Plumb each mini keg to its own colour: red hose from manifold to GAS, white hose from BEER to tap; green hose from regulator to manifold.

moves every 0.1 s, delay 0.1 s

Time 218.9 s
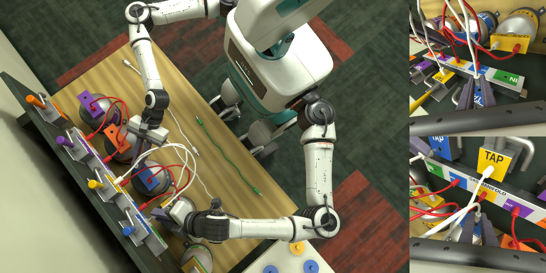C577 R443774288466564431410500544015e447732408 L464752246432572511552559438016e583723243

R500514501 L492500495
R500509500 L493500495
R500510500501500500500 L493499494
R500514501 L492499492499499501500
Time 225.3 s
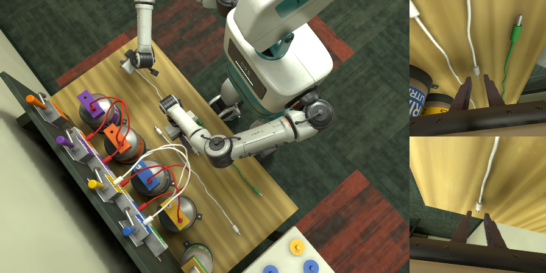C577 R410828419450577541437500422032e452734454 L492829315532584456581500559033e515737295

R501501500500500500500
L500500500
hold
R500504500 L500504501
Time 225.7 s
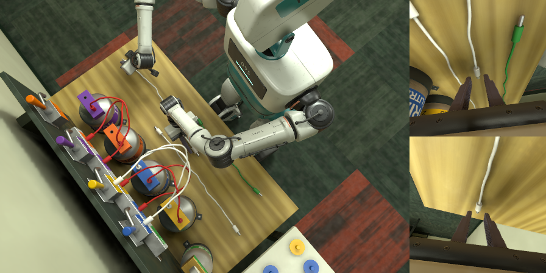C577 R410829419450577541437500422032e452735453 L492829315532584456581500559033e515737295

R500511499 L499510502
R500516499 L499515502
R500517499 L499517501
R501513500 L499513501
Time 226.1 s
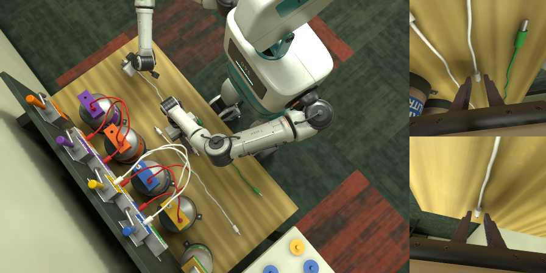C577 R410835419450577541437500422032e451738451 L491835316532584456581500559033e515741297

R500506500 L500506501
hold
hold
R500499500500500500468 L500500500500500500468
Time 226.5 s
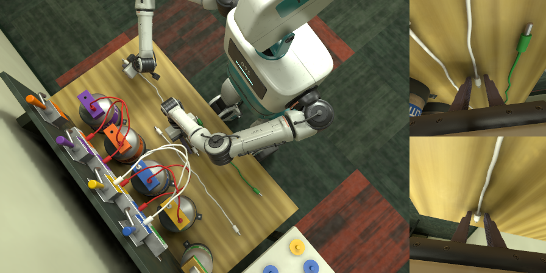C577 R410836419450577541437500422032e451738450 L491836316532584456581500559033e515742298

hold
R500500500
hold
hold
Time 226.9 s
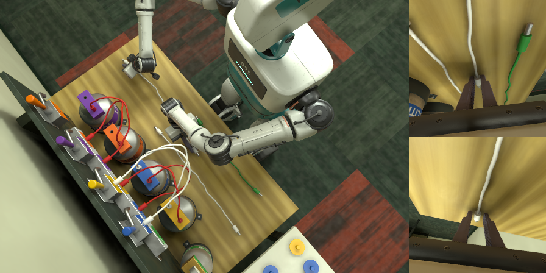C577 R410836419450577541437500422016e451738450 L491836316532584456581500559016e515742298

hold
hold
hold
R502493499499500501500 L500493502
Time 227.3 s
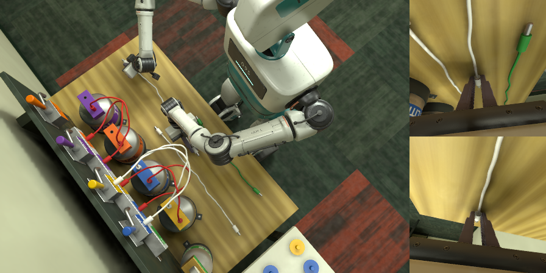C577 R410836419450577541437500422015e451738450 L491836316532584456581500559016e515742298

R505485498498500501500 L498485504501500500500
R508472495496500502500 L494472507502499503500
R511461494494500502500 L489461509503498507500
R512453493494499501500 L483454510505497511500
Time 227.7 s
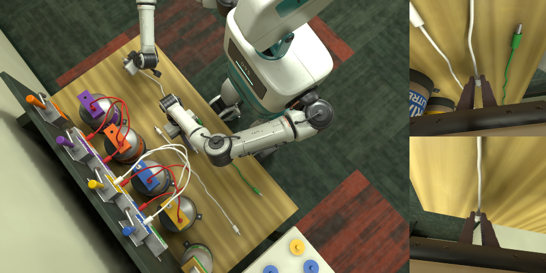C577 R412827417448577537437495422015e453735454 L489827318529586458580502559016e515738297

R512450492495496500500 L478453509506495513500
R510449491496493499500 L475453508506494515500
R507449492498490497500 L474453507506494516500
R505449492499487495500 L473453506506495516500
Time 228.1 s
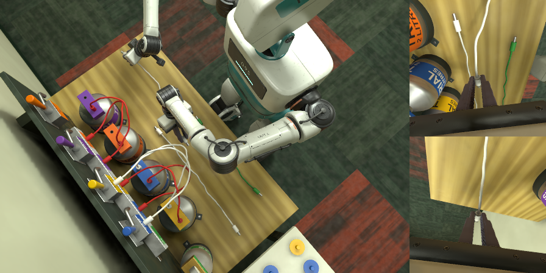C577 R417805414446580526444489418015e459728466 L480806322512594468574513566016e517723289

R503451491500484494500 L472455505507495516500
R502455492501483494500 L473459505507494516500
R500458492501483494500 L474463504507493516500
R498460488501483494500 L475468503507493516500
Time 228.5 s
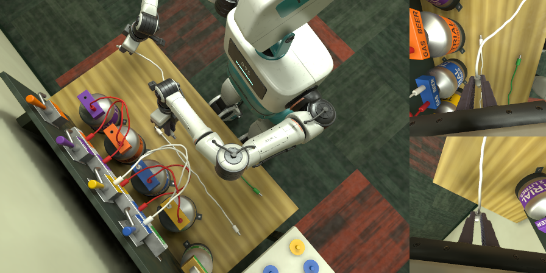C577 R419781410449586512468494406015e466723476 L466785325488597479562524575016e522710282

R496461484501482495500e500487497 L476472501507493516500
R493462478501482497500 L476478500507493516500
R490462474501482498500 L477482499508492516500
R487464468501482499500 L479487498509492515500
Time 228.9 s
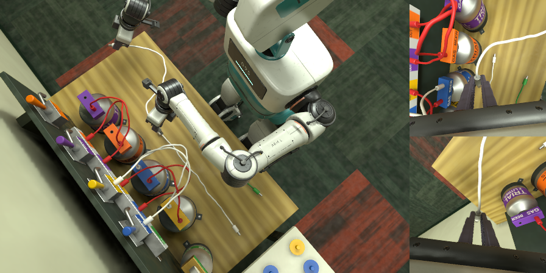C577 R416764401453588500494497400015e465717473 L456775325467593487546529584016e527707276

R484466463500482501500 L480491497509492514500
R482469458499482503500 L480495496508492514500
R481472456498483505500 L480496496508492515500
R480474454498483505500 L481496496509492515500
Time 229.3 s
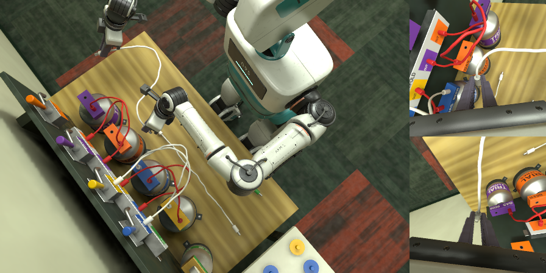C577 R410751385453587488518496402015e460712465 L448772323450587492531526591016e530709272

R480475454498484505500e490486476 L481496495509491514500
R479475454497484506500 L481496494509491514500
R479475454497484506500 L481496495509492515500
R479478453497484505500 L480496495508492515500
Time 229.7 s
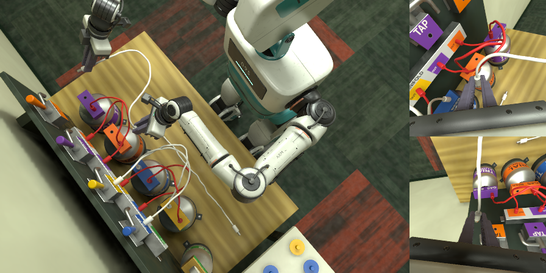C577 R400739362452583471545496411015e454705450 L438770321431572496511516598016e533716266

R479483453495484505500 L479497495508491514500
R481499460492486503500 L474498495509491514500
R483517470490489501500 L469501497509492514500
R488533482490494498500 L463508503506495509500e486519513
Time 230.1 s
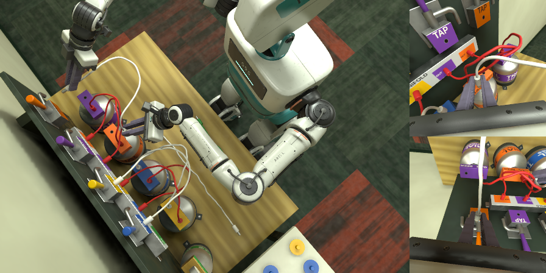C577 R392738344457577453564489423015e450708442 L427769319418557495496504600016e532725266

R492540492491499496500e498514507 L461514509503498504500e481513522
R495532495494501496500e498514504 L470513511502499501500
R497518494497501497500e497511497 L483508510502500501500
R498509496500501498500 L493504504
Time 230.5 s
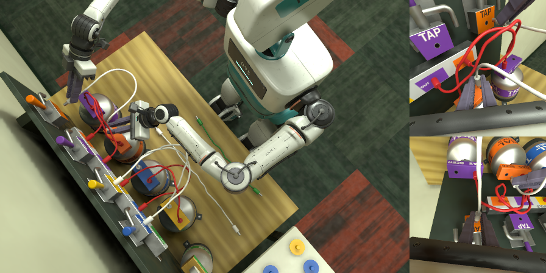C577 R389751341461575446563479425015e449714443 L414774323416554495494500600016e525730275

L498501501
R501500501
hold
hold
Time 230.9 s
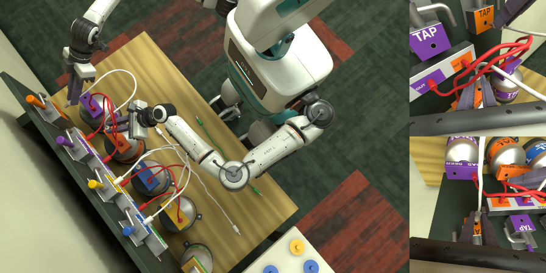C577 R389752340461575447563479425015e449714442 L414774323416554495494500600016e525730275

hold
hold
hold
hold
